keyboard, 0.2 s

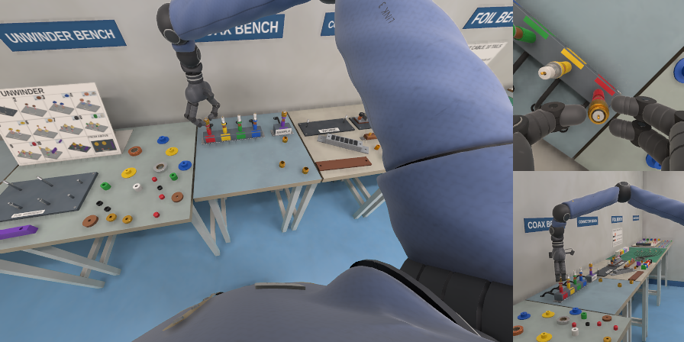R -229 453 674, 0 100 -1, -67 0 -74, 27, tips 0 -26 159, 15 24 160, -15 24 160. Base. Camera 564, 0 77 64, 100 0 0

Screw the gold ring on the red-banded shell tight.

> a1 f1 q22 x1
